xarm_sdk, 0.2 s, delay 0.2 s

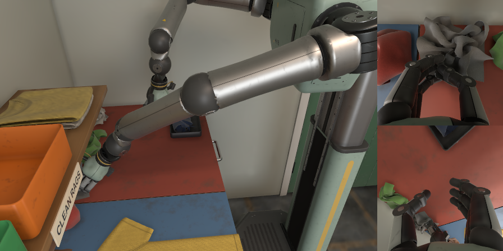R 543 -142 943, 13 -8 -99, -81 56 -15, 39, tips 0 -29 145, 23 27 147, 0 27 147, -23 28 147. L 814 78 835, 69 -6 -72, -9 -100 0, 0, tips 0 4 142, 23 -1 143, 0 -13 147, -23 -1 143. Base. Camera 477 799 1511, -5 -84 -54, -100 8 -3
right.set_servo_cartesian([542.9, -141.7, 943.0, -171.1, 0.3, -124.6])
right.set_gripper_position(262)
right.move_thumb(0.0, -29.3, 145.4)
right.move_index(23.0, 27.5, 146.9)
right.move_middle(0.0, 27.3, 147.0)
right.move_ring(-23.0, 27.8, 146.7)
left.set_servo_cartesian([813.9, 78.0, 835.3, -180.0, -43.9, -5.0])
left.set_gripper_position(0)
left.move_thumb(0.0, 3.9, 141.8)
left.move_index(23.0, -0.8, 143.4)
left.move_middle(0.0, -13.0, 147.1)
left.move_ring(-23.0, -1.2, 143.2)
base.move(0.0, 0.0, 0.0)

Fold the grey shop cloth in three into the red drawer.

right.set_servo_cartesian([542.9, -141.6, 943.0, -171.1, 0.3, -124.6])
right.set_gripper_position(265)
right.move_thumb(0.0, -29.5, 145.4)
right.move_index(23.0, 27.7, 146.9)
right.move_middle(0.0, 26.8, 146.9)
right.move_ring(-23.0, 28.0, 146.7)
left.set_servo_cartesian([802.4, 73.1, 842.5, -180.2, -44.3, -4.8])
left.move_thumb(0.0, -4.6, 137.4)
left.move_index(23.0, -0.7, 143.4)
left.move_middle(0.0, -0.8, 142.8)
left.move_ring(-23.0, 0.6, 143.1)
base.move(0.2, -0.1, 0.0)
